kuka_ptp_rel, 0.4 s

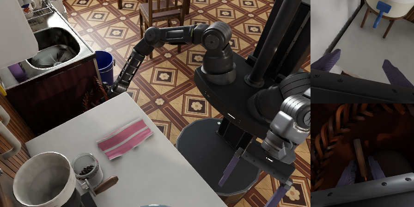R joints 67 84 34 67 30 -25 132, 553 -589 539, 49 -38 -79, -85 -40 -34, 33. L joints -26 -18 -25 135 115 -35 53, 480 310 1040, 61 15 -78, 24 -97 0, 110. Torso joints 537. Camera 785 322 1659, -38 -51 -77, -80 60 0

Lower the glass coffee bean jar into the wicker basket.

R: PTP_REL {A1 4.26, A2 -6.74, A3 1.91, A4 11.77, A5 -1.52, A6 -3.96, A7 1.78}
